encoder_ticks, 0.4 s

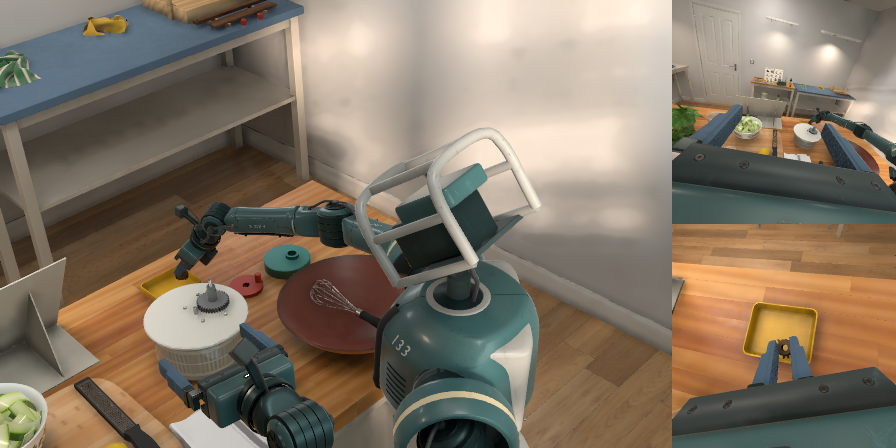R joints 67 54 -67 39 -106 46 8, 626 -622 72, 54 -23 -81, -39 -92 0, 17. L joints 63 53 10 117 -77 80 5, 379 253 568, 62 -78 -7, -78 -62 -4, 110. Torso joints 496. Base. Camera 157 1150 1345, 4 -84 -55, -100 -2 -5
2812,2661,1282,2490,836,2577,2144,17,2763,2653,2165,3376,1170,2962,2104,110,496,0,0,2048

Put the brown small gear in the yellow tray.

2805,2646,1286,2459,847,2560,2119,0,2763,2653,2166,3376,1170,2962,2104,110,496,0,0,2048
